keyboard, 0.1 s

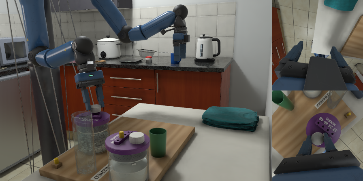R -159 282 904, 18 94 -30, -87 0 -50, 40. L 221 177 1354, 0 100 0, -44 0 -90, 94. Base. Camera 456, -1 25 97, 100 4 0

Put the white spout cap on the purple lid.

R> f2 x39
